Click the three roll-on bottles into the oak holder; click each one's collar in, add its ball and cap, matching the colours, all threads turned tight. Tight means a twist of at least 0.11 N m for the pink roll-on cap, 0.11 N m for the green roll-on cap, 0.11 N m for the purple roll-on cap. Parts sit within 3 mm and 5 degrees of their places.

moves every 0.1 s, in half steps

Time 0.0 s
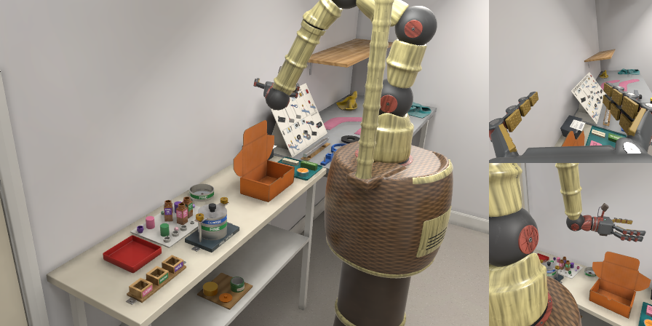C523 R538619716505506600598517494132e583525624

R504496500
B500504500
B499515500
B498526500
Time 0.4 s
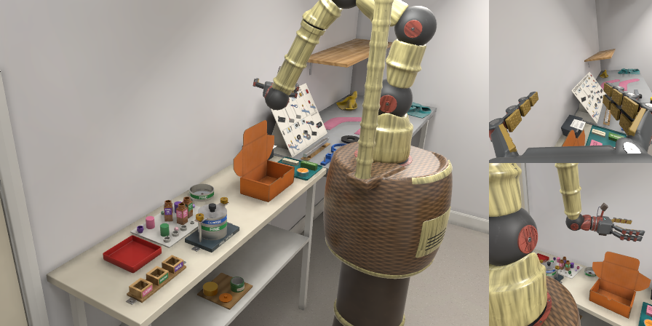C523 R537619715505507600598517493132e581525623

B498532500
B498528500
B499516500
B499505500
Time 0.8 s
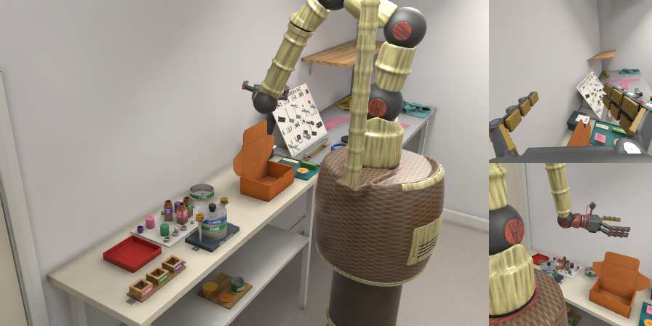C523 R527619706505506600598516494132e573525616

B500501500
B500501500
B500503500
B500504500
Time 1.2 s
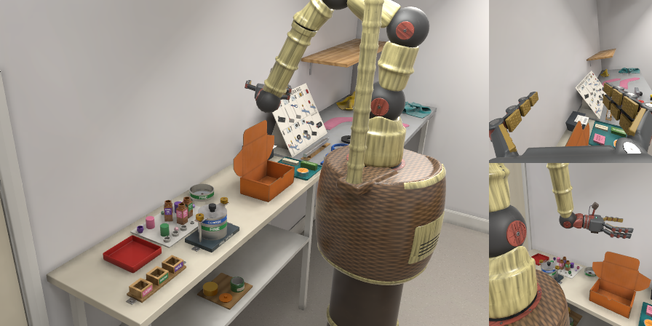C523 R529619708505507600598517493132e573524615

B500505500
B499506500
R506498502 B499507500
B499508500
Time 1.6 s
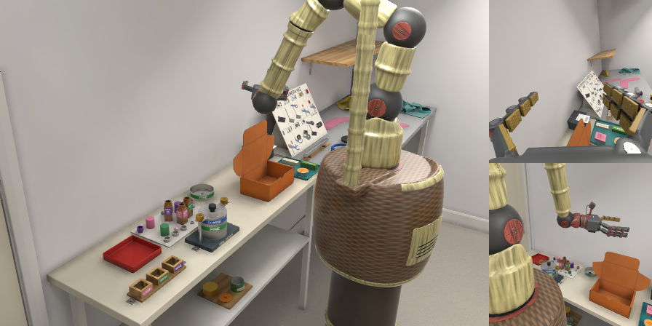C523 R527619705505506600598517493132e571525613

B500508500
B500509500
B500509500
B499510500
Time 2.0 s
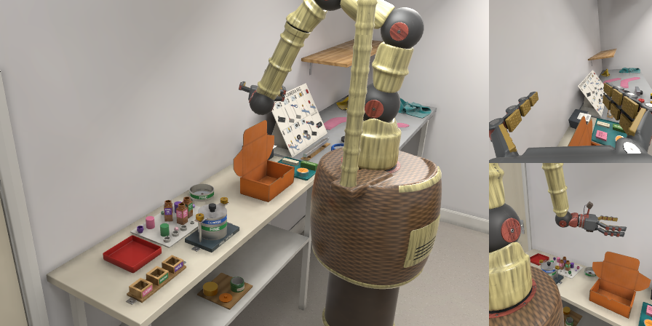C523 R524619703505506600598517494132e569525611

B499510500
B499511499
B499511499
B499512500
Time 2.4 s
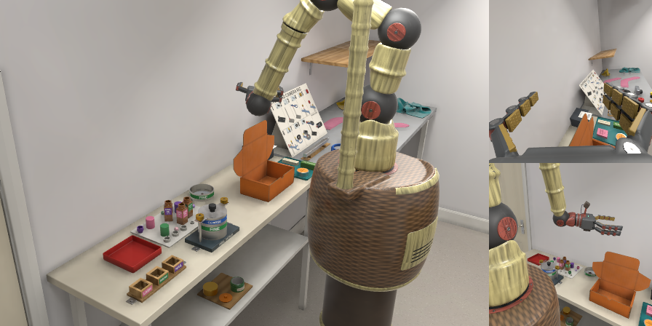C523 R521619700506506600598517493132e566525608

B499512500
B499512500
B499511500
B500511500
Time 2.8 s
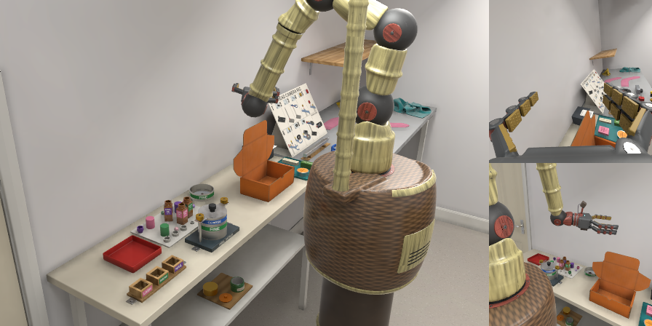C523 R517619696506506600598517493132e562525605

B500511500
B499511500
B499510500
B499509500
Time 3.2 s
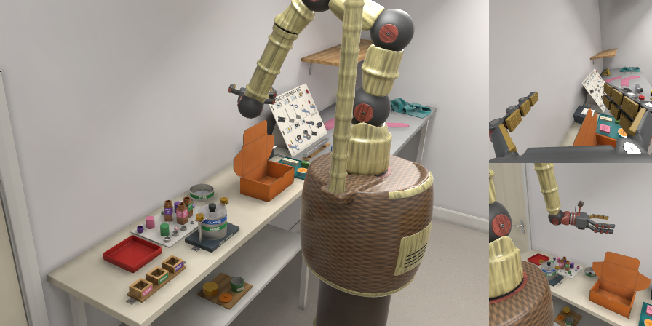C523 R515619694506506600598517493132e559525602

B499509500
B499509500
B500508500
B500507500
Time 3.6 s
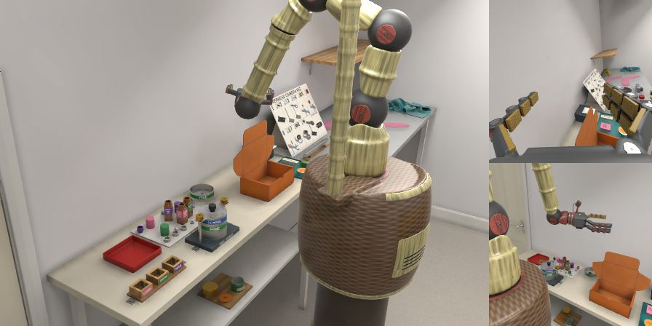C523 R512619691506506600598517493132e557525599

B500506500
B500505500
B500504500
B499504500
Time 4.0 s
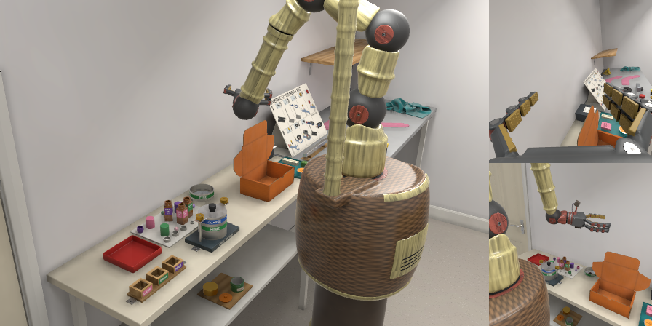C523 R511619690506506600598517493132e555525598

hold
hold
hold
hold
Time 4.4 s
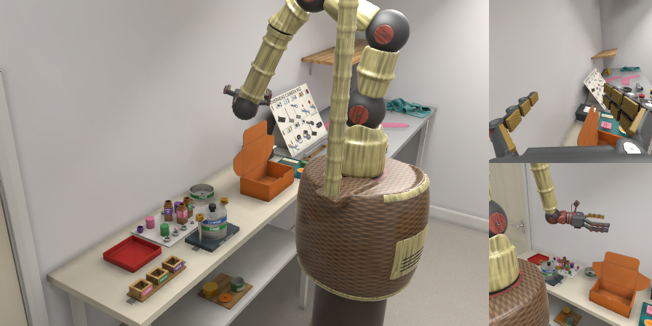C523 R510619689506506600598517493132e555525597

hold
hold
hold
hold
hold
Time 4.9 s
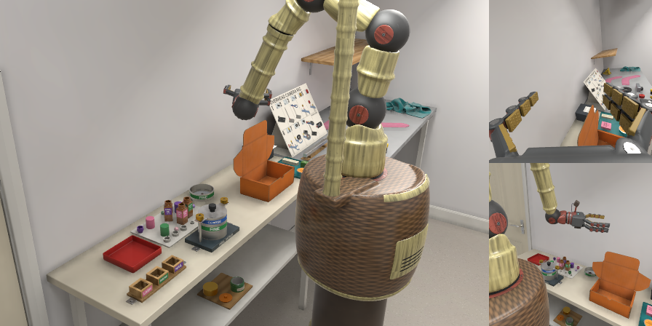C523 R510619689506506600598517493132e555525597

hold
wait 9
R492510490492496494487
R477524481484494487472
R469534473477490481500
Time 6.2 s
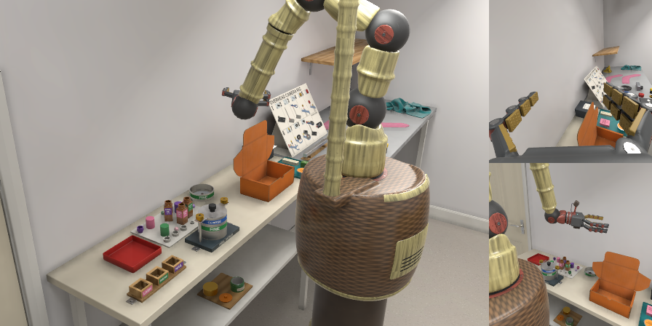C523 R509621688504510599599514494132e554524596

R467536473477490481460
R467536473475488481463
R465536473475486481460
R465538471475484481464
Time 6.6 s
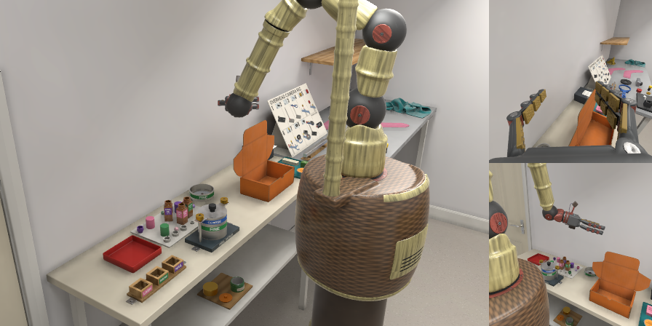C523 R500630682499528596600498502101e552522595

R461542469475482481460
R455550464471476479468
R447556460467470475467
R438566450463462473500
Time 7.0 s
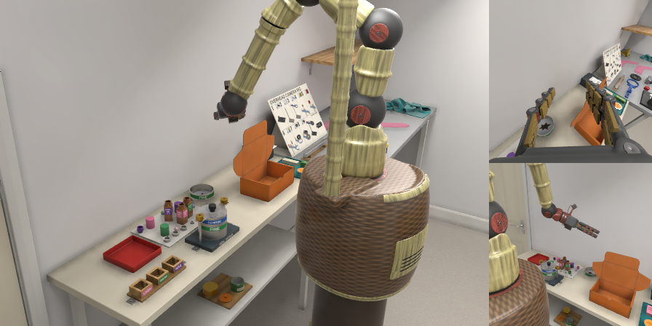C523 R490641675490546588597484519064e550520595

R430574444461456473484
R424580441463448473500
R422582439463444477500
R424582439465440481500
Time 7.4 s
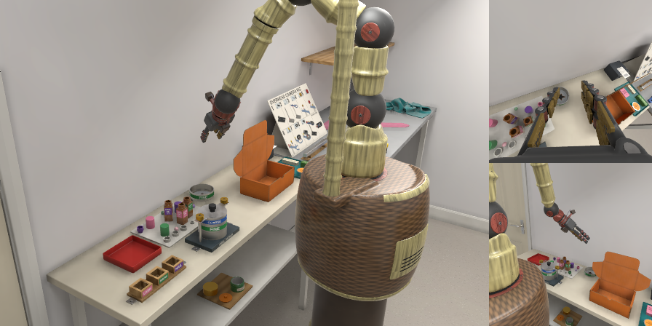C523 R476655665477567570583476550049e545520597

R424580439468436487500
R424580439472434493500
R426578439474436499500
R440564448480446503500
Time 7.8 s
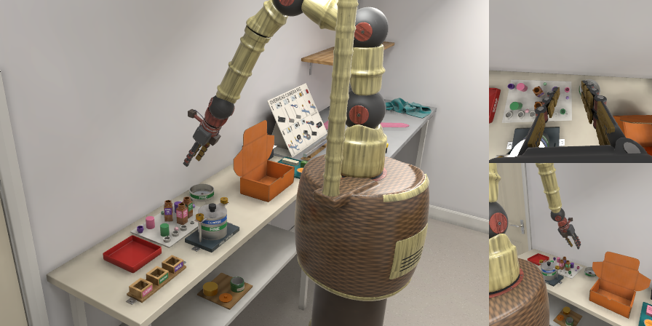C523 R457675651457583536547486587049e540530602

R457548460486456504500
R465540467490462506500
R465538467490464506500
R465538469490466508500e504586508
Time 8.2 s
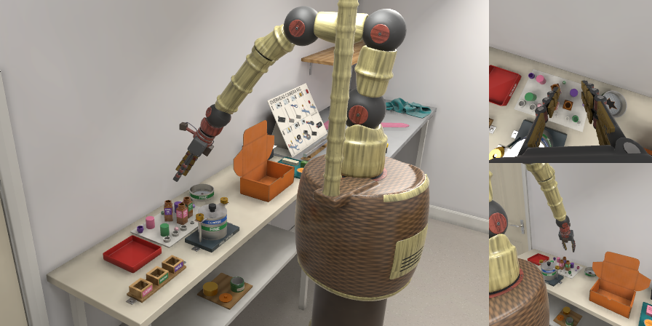C523 R448685644448584516521494598049e549551600

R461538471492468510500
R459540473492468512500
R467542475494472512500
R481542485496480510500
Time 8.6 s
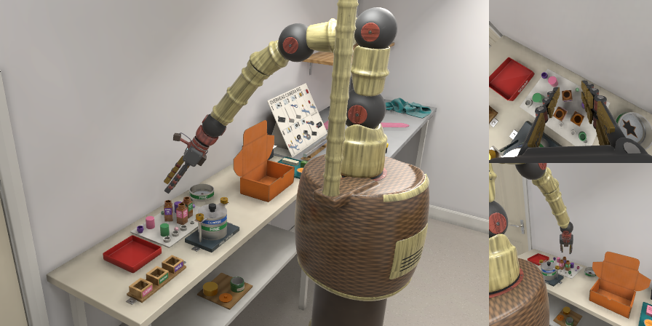C523 R440694638441581500499500600049e545561604

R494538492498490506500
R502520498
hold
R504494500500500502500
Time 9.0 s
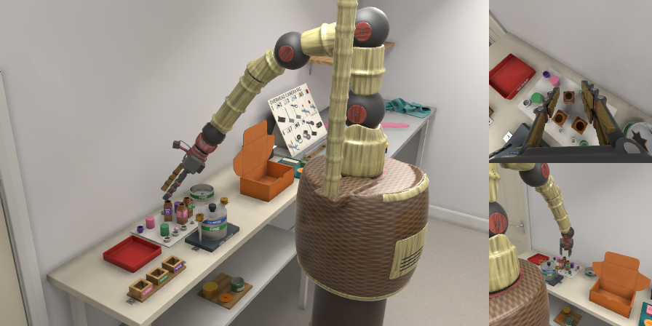C523 R438699637440580496494500600049e543566606

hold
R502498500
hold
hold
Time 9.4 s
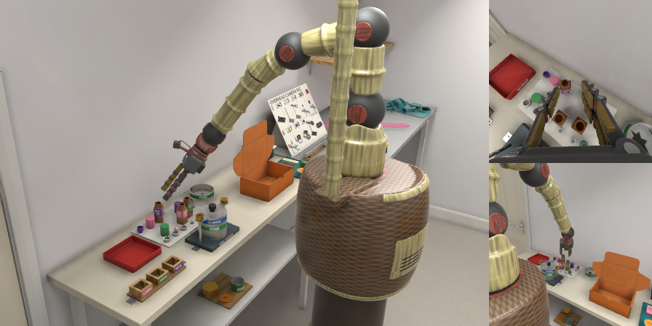C523 R438699637439579496494500600049e543567606

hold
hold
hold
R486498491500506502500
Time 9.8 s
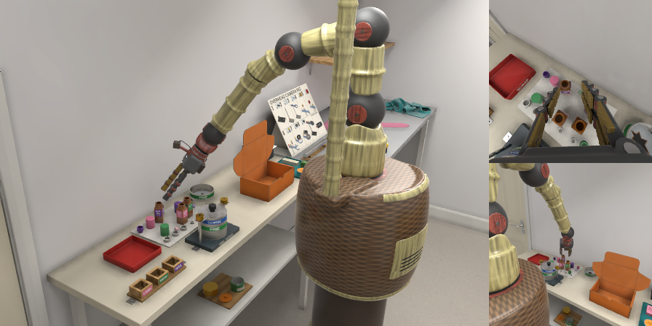C523 R438699637439579496494500600049e543567606

R467502479500512502500
R463518475502512502500
R471534481502508502500
R488548490
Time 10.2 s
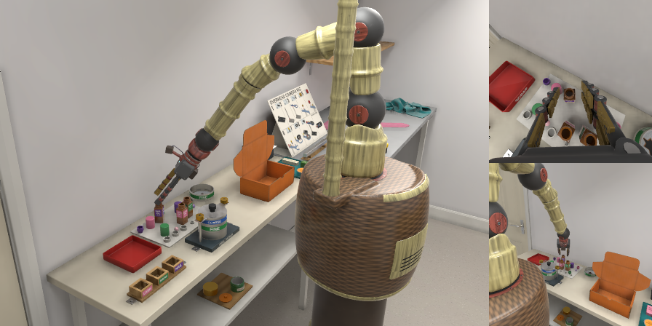C523 R431703633438579501501500600049e538571603

R498550498500502502500
R506542500
R506530500
R504512500
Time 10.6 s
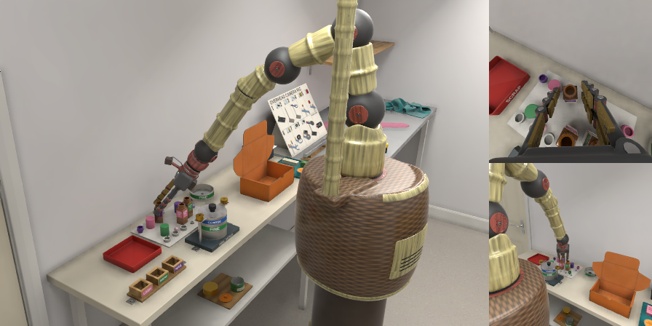C523 R431713633438578501502500600049e536578604

hold
hold
R504496500500500500460
R504496500500500500460
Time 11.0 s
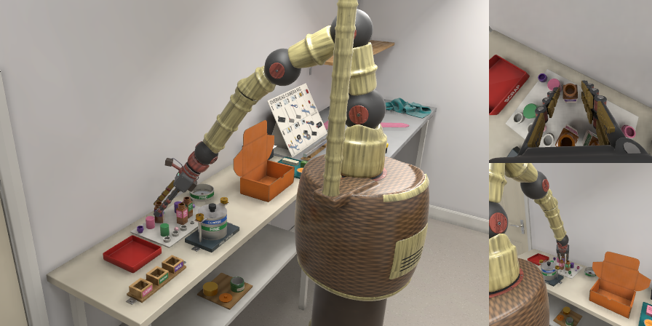C523 R431713632438578501502500600049e536578604

R502496500500500500460
R502496500
R502496500500500500460
R504496500500500500462
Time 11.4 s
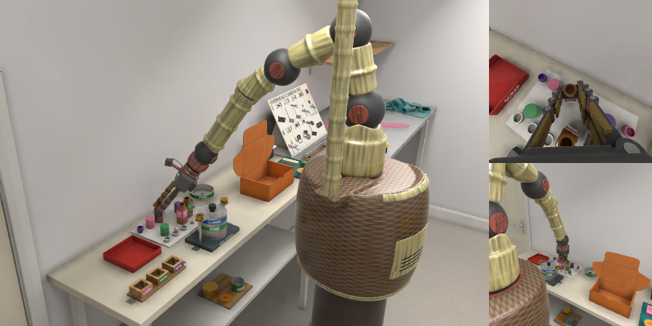C523 R431714633438579501502500600030e536578604

hold
hold
hold
hold
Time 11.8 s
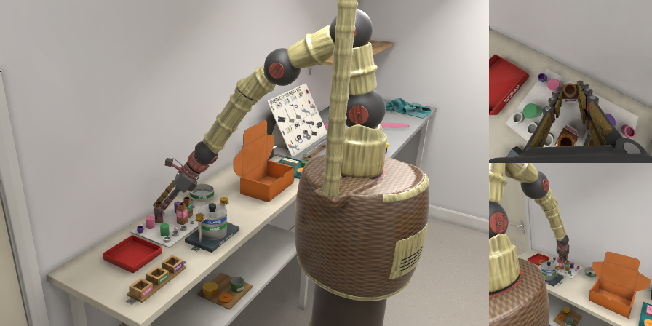C523 R431713633438579501502500600029e535578604

hold
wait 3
R504492500
hold
hold
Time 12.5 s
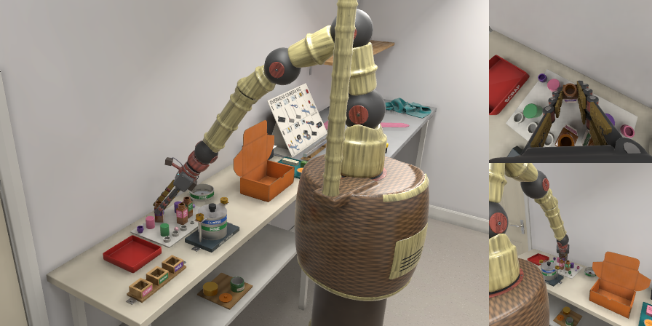C523 R431713633438579501502500600029e536578604

R504496498
hold
hold
R504478500
R504454500
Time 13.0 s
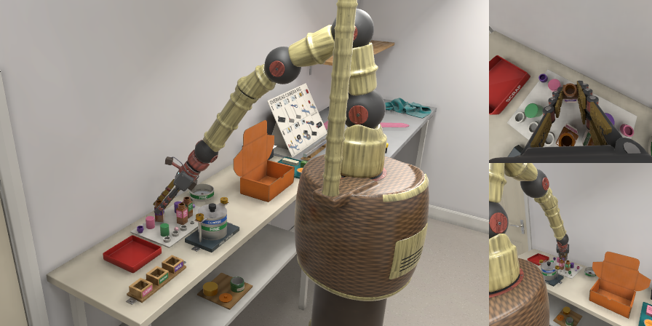C523 R431711633438578501502500600029e536577604

R508422488500504496500
R513406468500508488500
R516420449499510480500
R520456441497510476500
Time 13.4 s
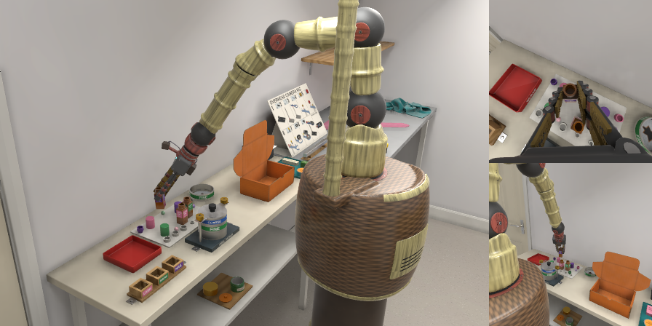C523 R433696627443582504507499600029e534558601

R522484437497512476500
R522490437497514478500
R527488423495516480500
R533488409493518480500
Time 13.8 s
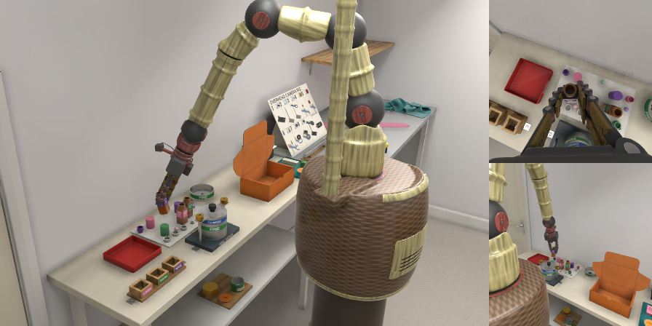C523 R437693612459591507518500598029e521542596

R536488395489520484500
R538488387486522491500
R540490387488522498500
R536490397492520504500
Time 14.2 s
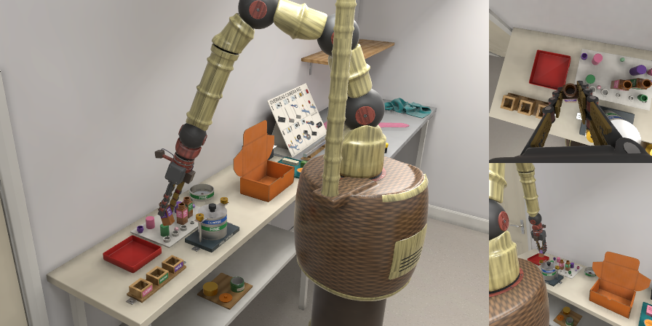C523 R443691590464593507533506594029e517534584

R535490407498518508500
R529492419504518512500
R524492429510518514500
R522494435515516517500
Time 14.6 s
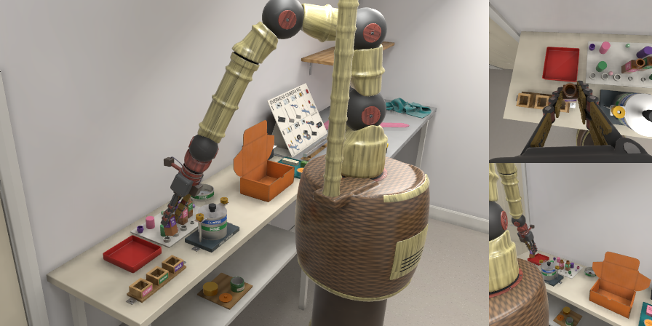C523 R448690575458590514543506590029e531539572

R520500437519516517500e534536439
R522524437521516519500
R516542441519516519500
R513554464510510514500
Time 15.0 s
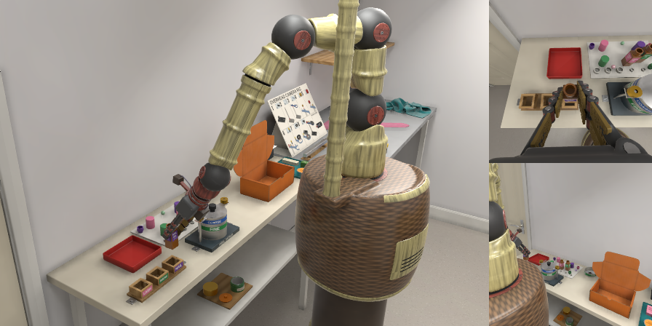C523 R451696561449580533554500584029e537549559

R507544486
R506524500500498502500
hold
R506496502500500500500
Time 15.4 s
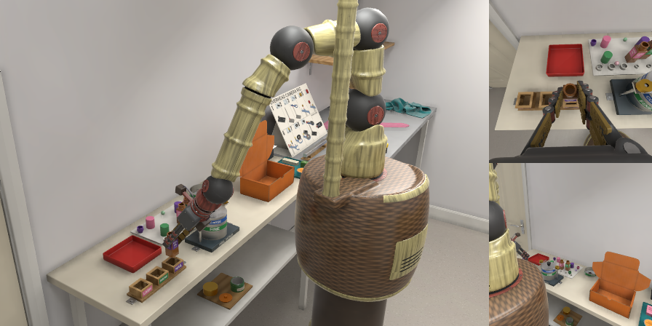C523 R451701560448579533554500584029e537556557

R504496500
hold
hold
hold
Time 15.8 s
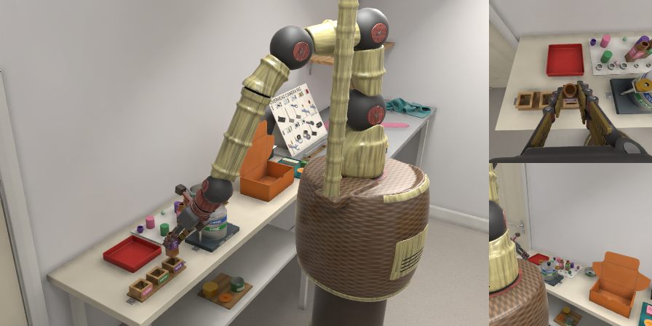C523 R451701560448579534554500584029e536556557

hold
hold
hold
R502512500500500502500
R502526500
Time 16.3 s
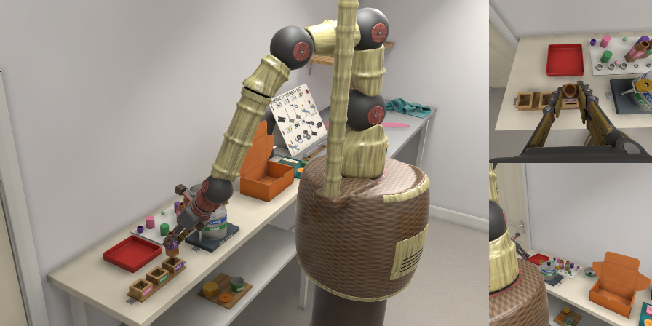C523 R451702560448579533554500584029e536556556

R504536500500500502500
R502530498
R504532500e478530489
R502528500e472526487
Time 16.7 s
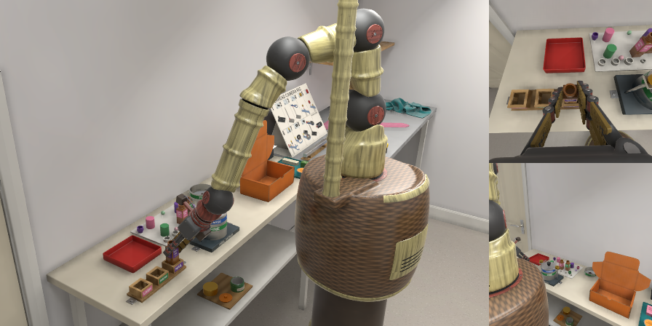C523 R451709560447578534554500584029e534563555

R504526500e476522491
R504520500e484520493
R506516500
R504520502
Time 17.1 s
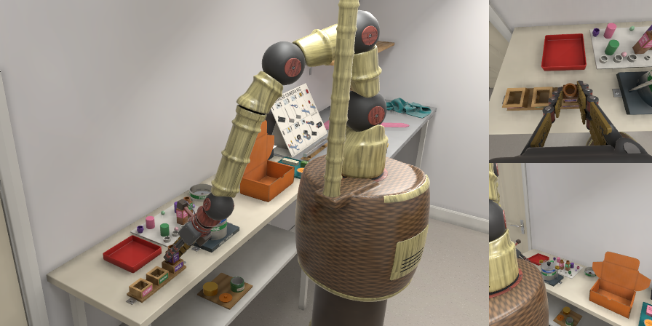C523 R451713560447578534554501584029e531565554

R504522502
hold
hold
R504508502
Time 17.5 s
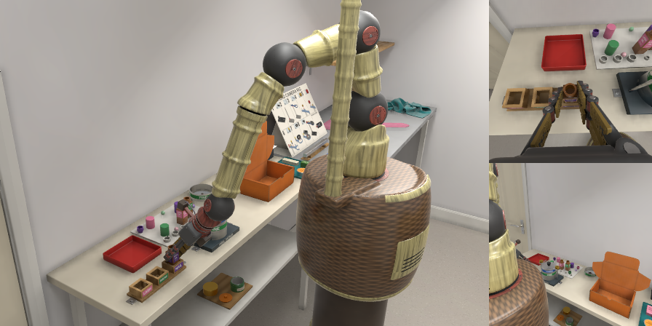C523 R451713560447577534555501584029e530566554

R504498502498498498513
R504496502
hold
R504494500
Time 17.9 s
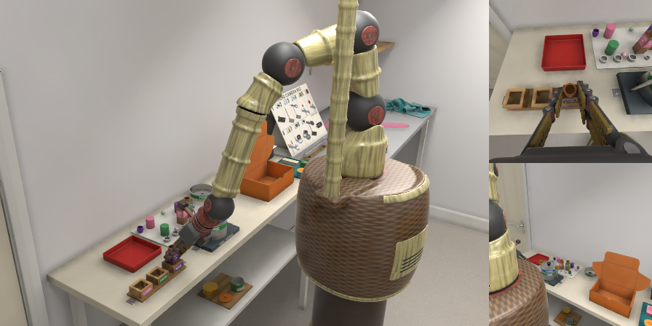C523 R451713560447577534555501584029e531565554

hold
hold
hold
hold
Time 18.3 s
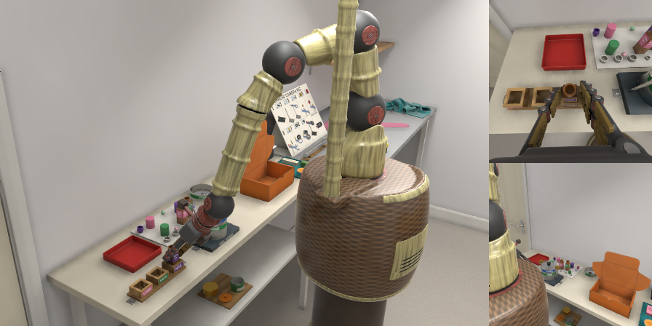C523 R451713560447578533554501584042e531565554

R504492500
R510472496
R516446495500502500500
R518416507492510500500
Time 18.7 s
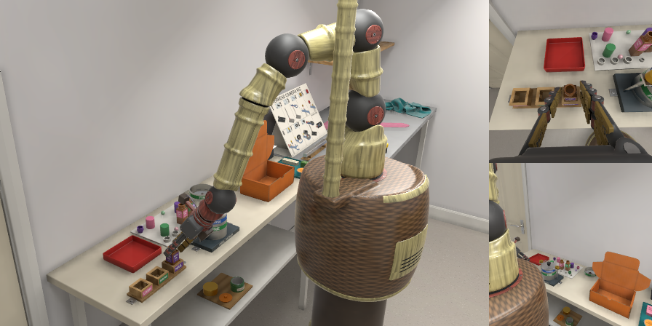C523 R453706560447578533555501584042e534560555

R519402529482520499505
R510404562470536497500
R501420590462548495506
R492440610464560499500
